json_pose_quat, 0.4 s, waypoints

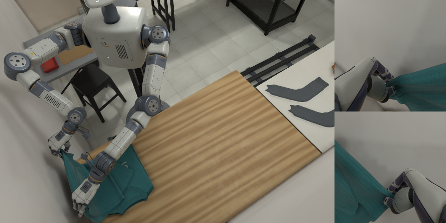R 651 -180 302, 34 -24 -91, 74 -53 42, 2, tips 17 29 124, 21 47 125, 4 46 125, -12 47 122, -28 49 110. L 852 -11 302, 49 -24 -84, -76 37 -54, 3, tips 14 -30 123, 22 -48 125, 4 -48 126, -12 -48 122, -27 -84 110. Base. Camera 915 465 1322, -47 -15 -87, -15 98 -9
{"right": {"position": [0.651, -0.180, 0.302], "rotation": [0.190, 0.868, 0.449, 0.098], "gripper": 0.002, "thumb": [0.017, 0.029, 0.124], "index": [0.021, 0.047, 0.125], "middle": [0.004, 0.046, 0.125], "ring": [-0.012, 0.047, 0.122], "little": [-0.028, 0.049, 0.110]}, "left": {"position": [0.852, -0.011, 0.302], "rotation": [0.150, -0.509, 0.813, -0.241], "gripper": 0.003, "thumb": [0.014, -0.030, 0.123], "index": [0.022, -0.048, 0.125], "middle": [0.004, -0.048, 0.126], "ring": [-0.012, -0.048, 0.122], "little": [-0.027, -0.084, 0.110]}, "base": [0.000, 0.000, 0.000]}

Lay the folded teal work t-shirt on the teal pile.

{"right": {"position": [0.570, -0.086, 0.199], "rotation": [0.184, 0.879, 0.431, 0.088], "gripper": 0.000, "thumb": [0.020, 0.068, 0.105], "index": [0.018, 0.025, 0.112], "middle": [0.005, 0.036, 0.119], "ring": [-0.012, 0.048, 0.122], "little": [-0.028, 0.050, 0.110]}, "left": {"position": [0.771, 0.084, 0.199], "rotation": [0.118, -0.441, 0.858, -0.236], "gripper": 0.000, "thumb": [0.020, -0.067, 0.106], "index": [0.018, -0.026, 0.113], "middle": [0.005, -0.036, 0.119], "ring": [-0.012, -0.047, 0.121]}}
